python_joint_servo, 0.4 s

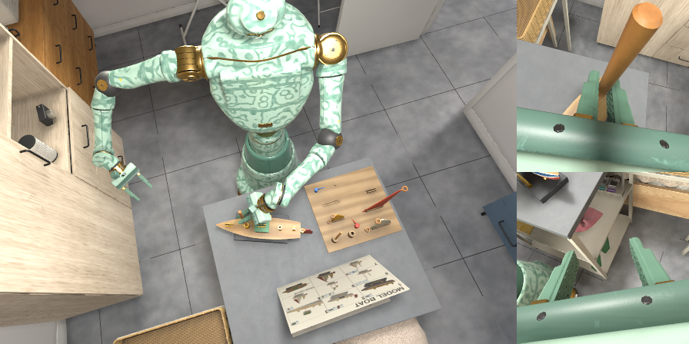R joints -20 84 -20 74 -26 57 -131, 354 -534 193, 55 56 -62, 71 -70 0, 62. L joints 47 3 -52 71 -135 64 -52, 517 -122 245, 20 -75 -63, -97 -25 0, 11. Torso joints 479. Base. Camera 803 7 1414, -37 -4 -93, 7 100 -7
right.servo_j([-0.348, 1.465, -0.344, 1.284, -0.456, 0.989, -2.287])
right.gripper.move(0.062)
left.servo_j([0.828, 0.052, -0.906, 1.241, -2.351, 1.120, -0.909])
left.gripper.move(0.011)
torso.move(0.479)
base.move(0.000, 0.000, 0.000)

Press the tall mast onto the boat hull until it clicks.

right.servo_j([-0.349, 1.465, -0.344, 1.284, -0.455, 0.988, -2.287])
left.servo_j([0.828, 0.052, -0.906, 1.240, -2.351, 1.119, -0.910])
left.gripper.move(0.037)
